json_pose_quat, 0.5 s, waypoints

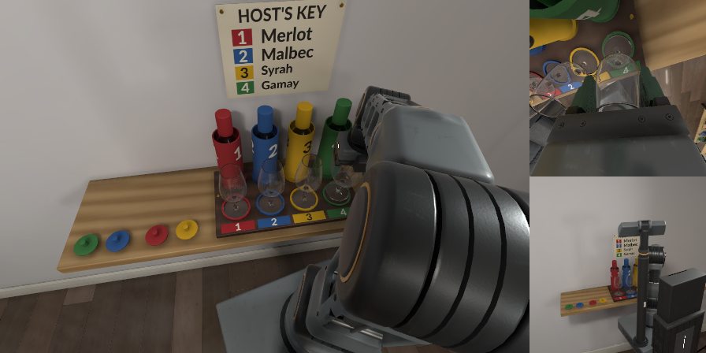R 306 -191 147, 15 -6 -99, -38 -93 0, 63. Base. Camera 12 139 592, 59 -23 -77, -36 -93 0
{"arm": {"position": [0.306, -0.191, 0.147], "rotation": [0.015, 0.978, -0.191, 0.078], "gripper": 0.063}, "base": [0.000, 0.000, 0.000]}

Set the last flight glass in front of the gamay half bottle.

{"arm": {"position": [0.307, -0.192, 0.139], "gripper": 0.054}}
